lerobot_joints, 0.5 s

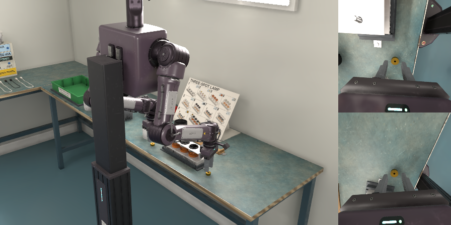R joints -22 9 -1 99 -30 -74 -77, 309 -223 47, 0 0 -100, -94 -35 0, 38. L joints -28 -2 -6 102 18 -74 76, 286 197 47, 0 0 -100, -100 2 0, 38. Torso joints 945. Base. Camera -851 -1292 1018, 59 70 -40, 76 -64 0
{"right_j1.pos": -22.5, "right_j2.pos": 9.0, "right_j3.pos": -1.1, "right_j4.pos": 99.1, "right_j5.pos": -30.0, "right_j6.pos": -74.1, "right_j7.pos": -76.6, "right_grip.pos": 35, "left_j1.pos": -28.1, "left_j2.pos": -2.3, "left_j3.pos": -6.3, "left_j4.pos": 102.4, "left_j5.pos": 18.0, "left_j6.pos": -73.8, "left_j7.pos": 75.7, "left_grip.pos": 34, "t1.pos": 944.6, "forward.pos": 0.0, "left.pos": 0.0, "turn_left.pos": 0.0}

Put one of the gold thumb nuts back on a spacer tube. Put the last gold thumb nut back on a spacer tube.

{"right_j1.pos": -20.7, "right_j2.pos": 11.4, "right_j3.pos": -4.3, "right_j4.pos": 93.4, "right_j5.pos": -27.4, "right_j6.pos": -69.2, "right_j7.pos": -76.5, "right_grip.pos": 15, "left_j1.pos": -26.8, "left_j2.pos": -2.8, "left_j3.pos": -4.8, "left_j4.pos": 97.1, "left_j5.pos": 14.1, "left_j6.pos": -70.3, "left_j7.pos": 77.5, "left_grip.pos": 15, "t1.pos": 944.6, "forward.pos": 0.0, "left.pos": 0.0, "turn_left.pos": 0.0}
